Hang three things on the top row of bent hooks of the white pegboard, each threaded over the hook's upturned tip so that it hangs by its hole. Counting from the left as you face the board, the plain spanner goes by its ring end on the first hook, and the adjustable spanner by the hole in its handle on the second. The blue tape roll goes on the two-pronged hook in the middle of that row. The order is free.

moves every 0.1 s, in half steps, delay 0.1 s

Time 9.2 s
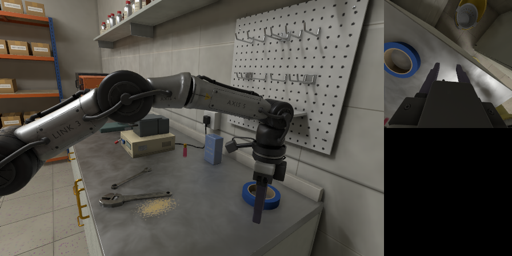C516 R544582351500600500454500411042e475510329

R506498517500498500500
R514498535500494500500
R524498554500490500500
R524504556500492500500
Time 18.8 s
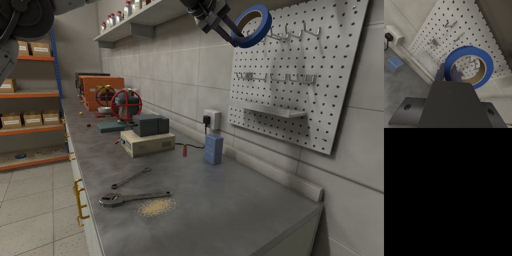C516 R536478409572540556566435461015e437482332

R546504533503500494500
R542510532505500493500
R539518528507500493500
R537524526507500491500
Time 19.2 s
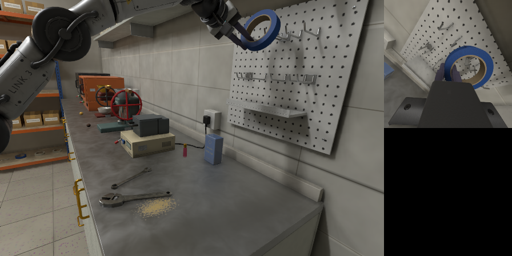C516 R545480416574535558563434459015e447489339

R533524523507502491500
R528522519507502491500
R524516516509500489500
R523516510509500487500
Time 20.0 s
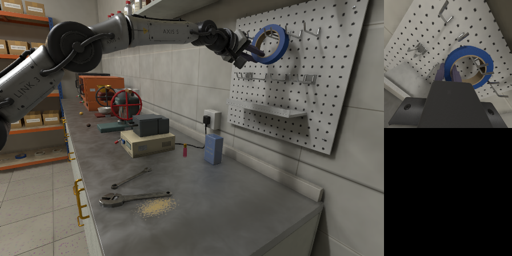C516 R557488422579513560550430449015e450493341

R510508499509502489500
R506504499505502493500
hold
hold
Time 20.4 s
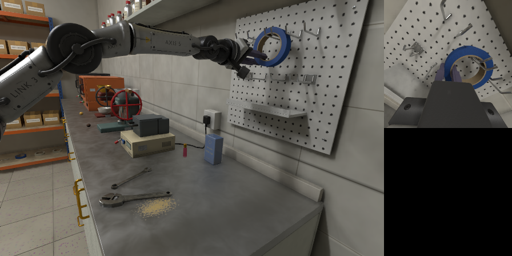C516 R558489421580504560545429445015e450494341

hold
R500502500500500500516
hold
hold
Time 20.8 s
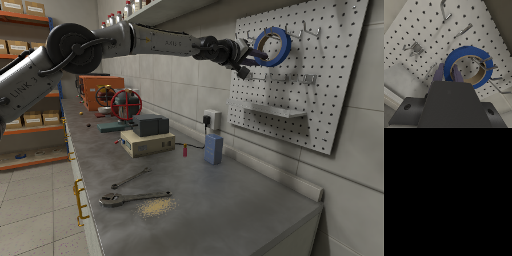C516 R558489421580504560545429445028e450494340

hold
hold
hold
R491500493
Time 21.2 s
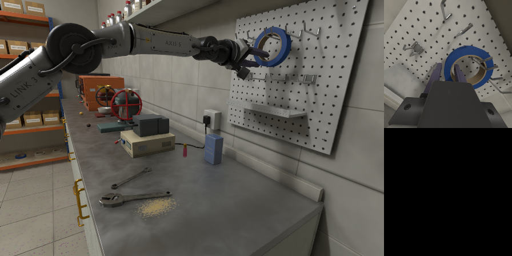C516 R558489421580504560545429445031e450494340

R480500484
R461500472498500502500
R445506460496500504500e445470460
R435520453490500515500e439470454
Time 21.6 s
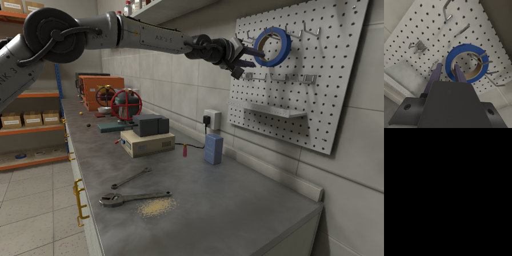C516 R552490417580506560545429446031e445490337

R432544449477500531500
R428566449464498544500
R424582452455496551500
R422590464447488546500
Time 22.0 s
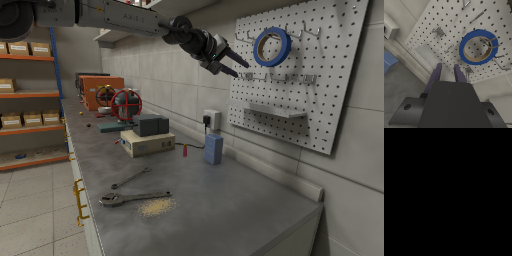C516 R537501406574537556563434460031e433483328

R421590476441476534500
R421590494440462522500
R420586506441448512500
R419586513445438508500
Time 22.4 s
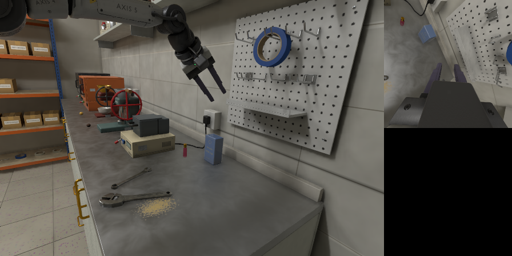C516 R519520402551573545581441504031e431481327

R419586515449432507500
R419584515452428507500
R419582515454426507500
R417582515459424510500
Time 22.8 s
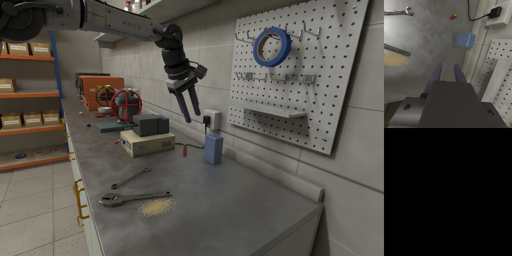C516 R501539405527591533565458564031e432483333

R419582513461424512500
R419580511465422514500
R419578511468420518500
R421578510470418521500
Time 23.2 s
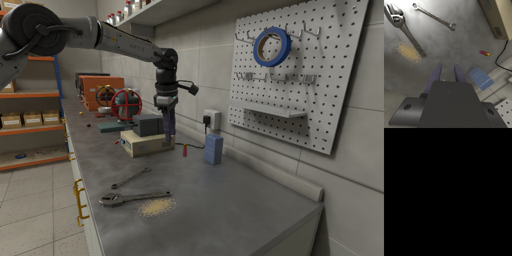C516 R483557407503599514518486597031e434487341

R421578510474418523500
R421576510477420527500
R423574510479422528500
R433566509483430528500
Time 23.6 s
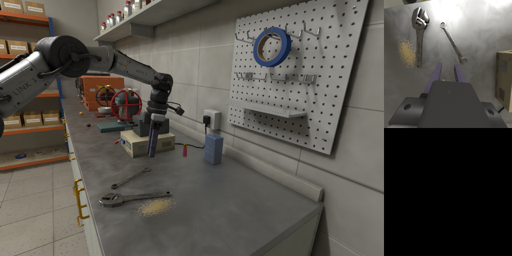C516 R464576410482597486452503588031e437499358

R444554506487442526500
R462538504490460519500
R476522503495476513500
R488510503499490506500
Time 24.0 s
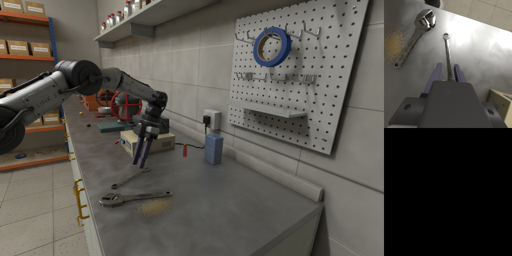C516 R455584411475593472427501568031e437506366

hold
R500500500500500500500
hold
hold
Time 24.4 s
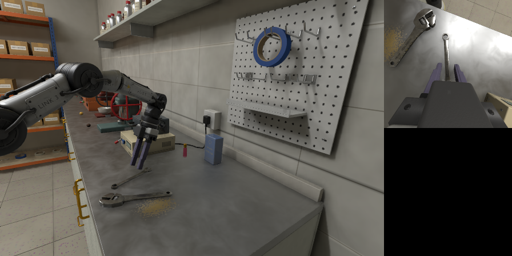C516 R454585411474592471425500566031e437508368

R500506498
R500512498
R500522498
R500530498500502500500
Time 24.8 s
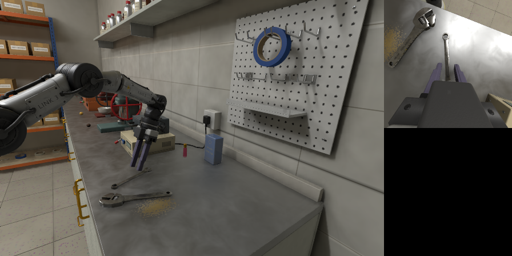C516 R454586411474592471425500566031e437508367

R500530496
R502524498
R500516498
R500510498
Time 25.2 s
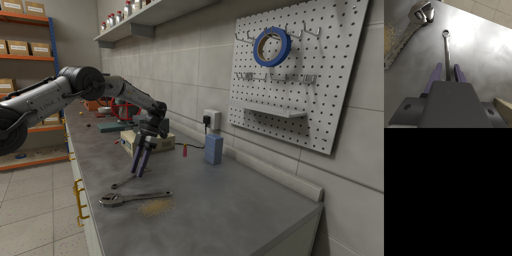C516 R454592410474592471426500567031e437510368

R500504500
hold
R500500500500500500469
hold
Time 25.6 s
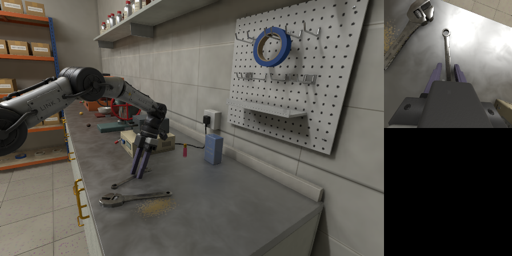C516 R454593410474592471426500567023e438510368

hold
hold
hold
hold
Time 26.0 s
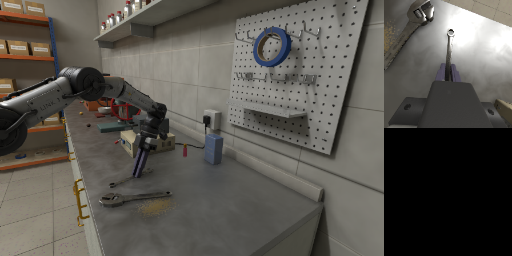C516 R454593410474592471426500567013e438510368

R500490500
R500476500500502500500
R502456502500504498500
R506440501500508496500
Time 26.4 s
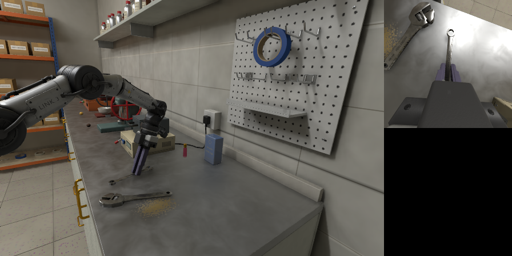C516 R454590410474592471426500568013e437509368

R516430502503524490500
R529430505504546481500
R539432508507566475500
R547432509511578471500
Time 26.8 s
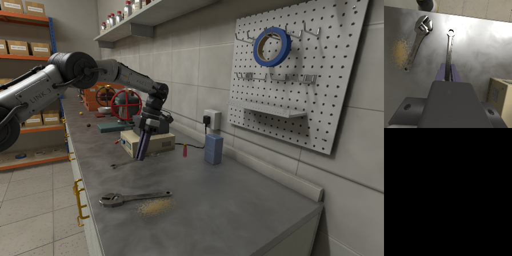C516 R459575411477595480446505584013e437503363

R551432509513584472500
R551432511514586476500
R551432511516586482500
R551430509520586484500
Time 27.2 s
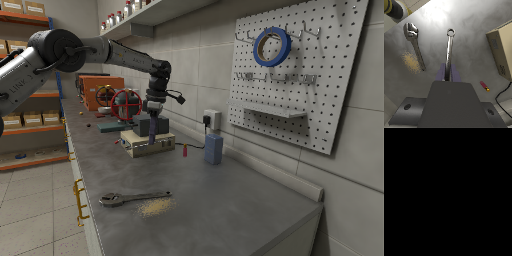C516 R470560413490600501508500600013e435494353

R551430509523586488500
R551430509525586491500
R553426508527584493500
R555418510532582495500
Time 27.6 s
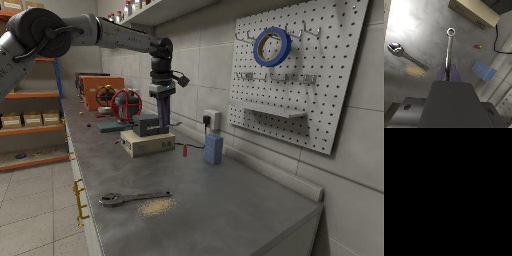C516 R481545415506598520566481573013e433488345

R559410510536580498500
R561402510540576498500
R563394509544570499500
R563388509548566499500
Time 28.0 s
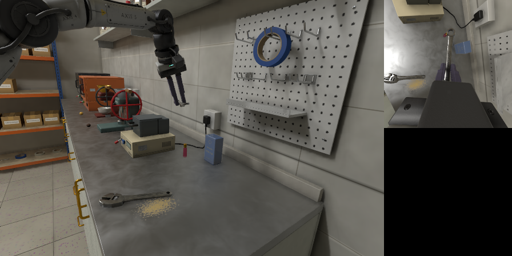C516 R494524417525589538593467517013e432484340

R565382507550564501500
R565382507555562504500
R563386507557556506500
R561392508555550506500
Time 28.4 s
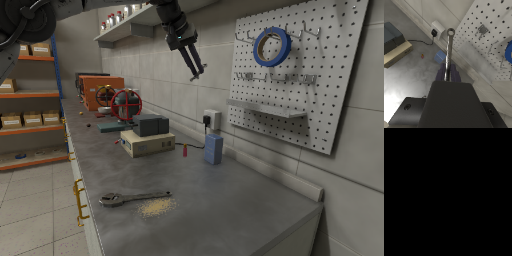C516 R510495419548569555586476454013e434483337

R551406507549542505500
R541426504541532504500
R526448501528520503500
R516472502516510502500
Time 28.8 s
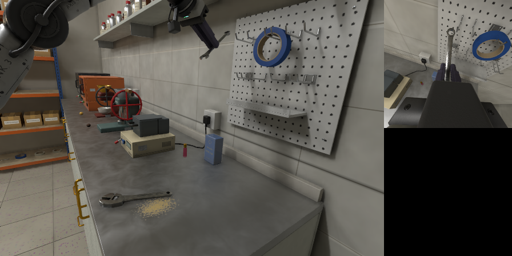C516 R519480420560554559573496431013e437485339

R508486501508506501500
hold
hold
hold
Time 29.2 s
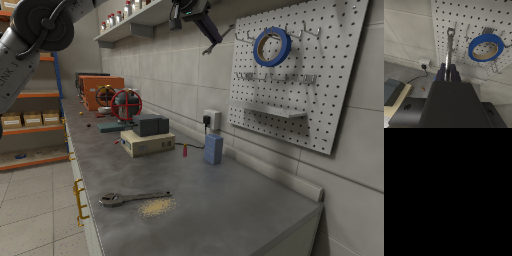C516 R521477420561551560570500428013e439486340

R505502506
R511504511
R513504511502500498500
R509500505
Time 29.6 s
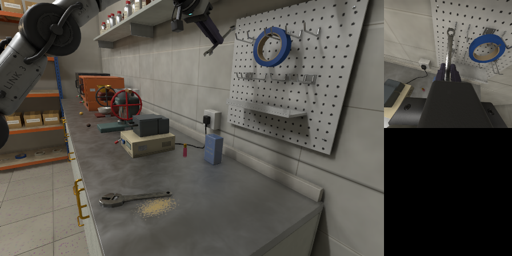C516 R522478422561551560570500428013e440487342

hold
R500500502
hold
hold
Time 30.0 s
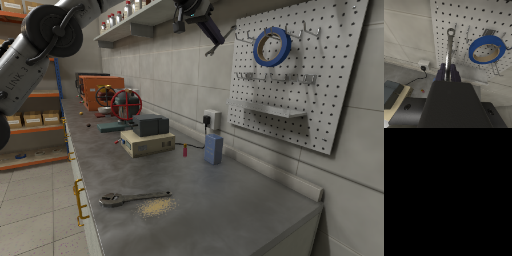C516 R523477422562550560570500428013e441488342

R504506502
R507510505
R507512505
R504510504
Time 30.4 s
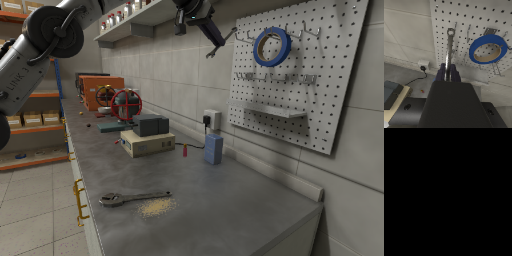C516 R524479423562550560570500428013e441488342

R504510504
R504510504502500498500
R507512505504500496500
R507516505506500495500
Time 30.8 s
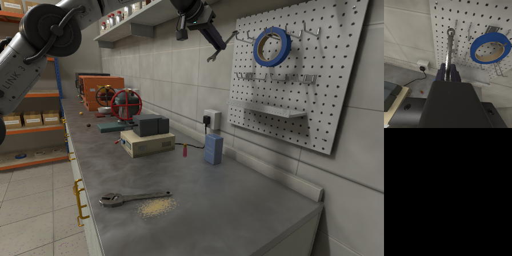C516 R525481424562549561570500428013e441487342

R509520507507500493500
R511518507511500489500
R513520511514500484500
R515522512520502480500
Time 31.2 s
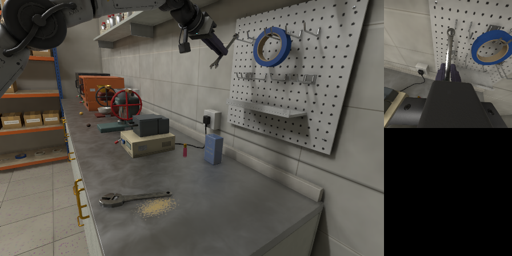C516 R527486425565540564570500429013e437485338

R516522514522502478500
R516520516522500478500
R518516518522500478500
R522514518524500477500
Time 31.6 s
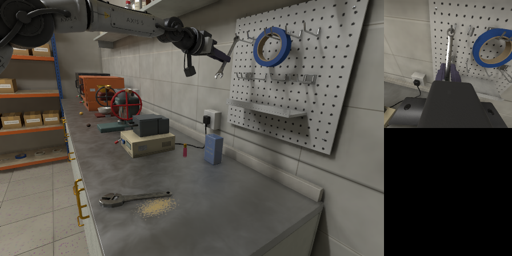C516 R531491429571516568569500428013e434486335

R522510520524500475500
R524508520522500476500
R526508521522500476500
R524508522524500477500
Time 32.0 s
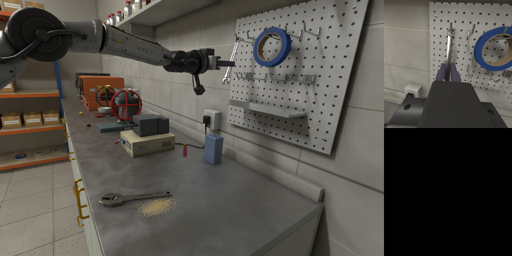C516 R536493433572494569570500428013e437490338

R524508520522500480500
R522506518520500480500
R518504514514500482500
R511504511511500489500
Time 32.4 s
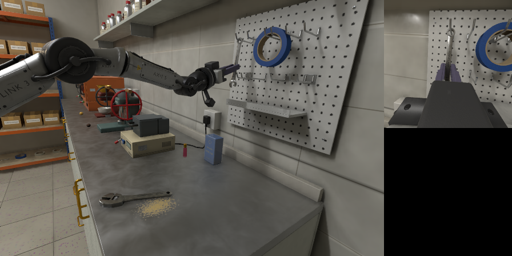C516 R541495437569472567570500428013e445498345

R505502506506500495500
hold
hold
R500502500500500500511
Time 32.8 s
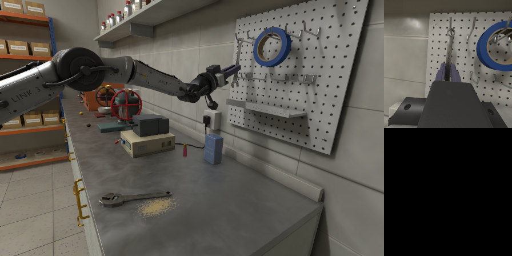C516 R542495438568467566570500428013e447502348

hold
hold
hold
hold
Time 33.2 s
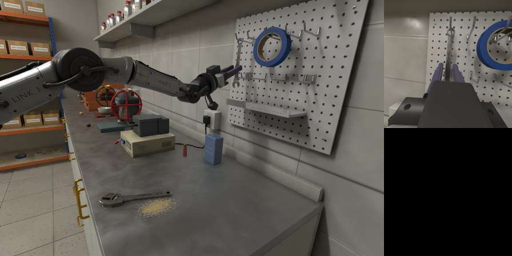C516 R542495438568467566570500428024e447502348

hold
hold
hold
hold
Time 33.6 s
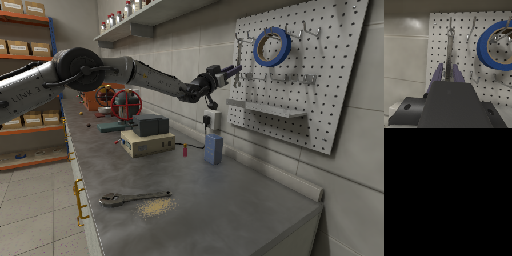C516 R542495438568467566570500428024e447502348

R491502491
R480506480
R462510464498500502500
R449514451493500507500
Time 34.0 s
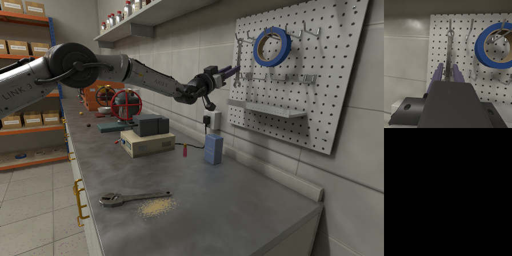C516 R538496435568467566570500428024e445500346

R446518449482500518500
R451526453469500531500
R458528460458500543500
R464530466453500549500
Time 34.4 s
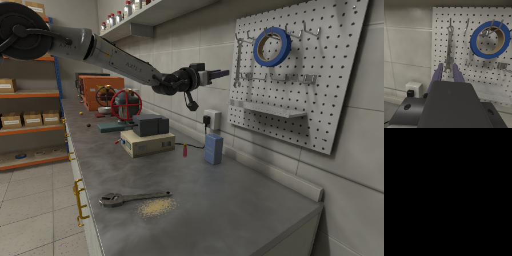C516 R527501425572491569569500428024e433489334

R462534466451500551500
R458538460451502553500
R453546459453502553514e493474495
R447560455461506548500
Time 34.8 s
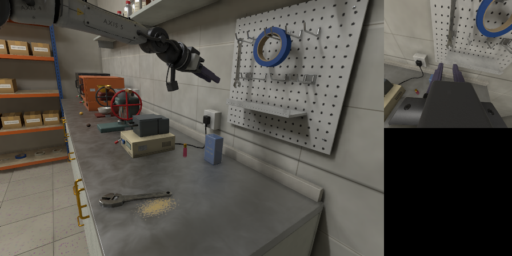C516 R518508416566542562569501427024e425481327

R439578454470510541500
R435590453481514532500
R435600455489516525500
R433602455490518523500
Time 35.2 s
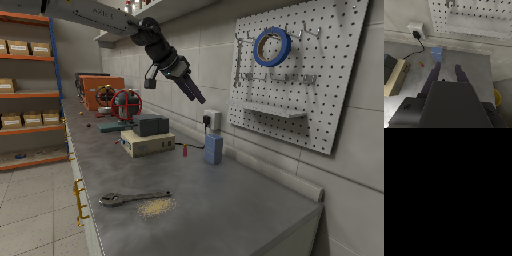C516 R505526406554570547561505421038e422478325

R433602455490518521500
R433602455490518519500
R433600455490518519500
R433600455488518517500
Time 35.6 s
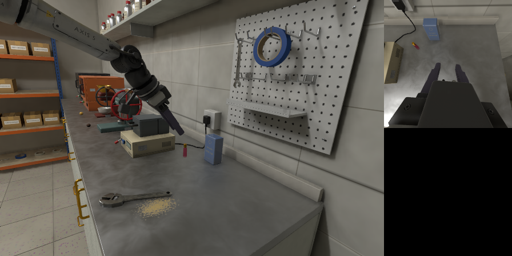C516 R490548396548581535549508413038e416478321

R435600455488518515500
R435600455488518515500
R435596457488518515500
R439588460489516513500
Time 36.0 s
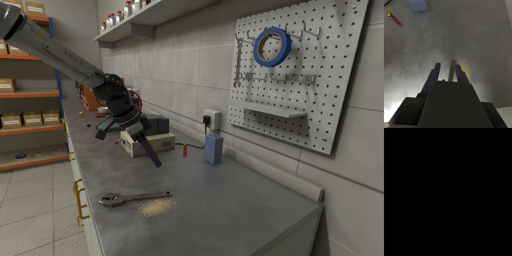C516 R474572385541589519534504406038e413480320

R450574465491512509500
R465550478493508507500
R479528488494506505500
R491514493
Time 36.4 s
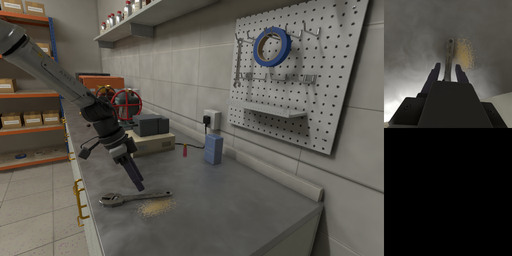C516 R466584380538592512528501404038e413482322

hold
R500500500
hold
hold
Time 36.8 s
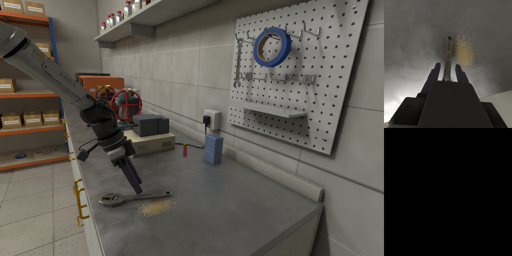C516 R465585379538592510527500404038e413482323

R500506500
R500512500
R502522502
R502528502
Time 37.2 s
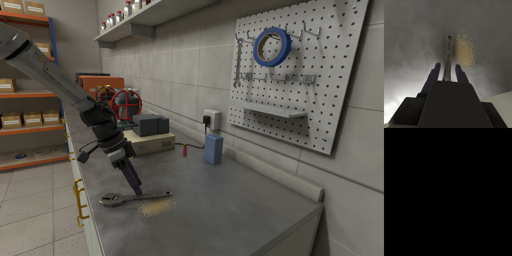C516 R465587379538592511527500404038e414483323

R502528502
R500524502
R500516500
R500510500500498500500
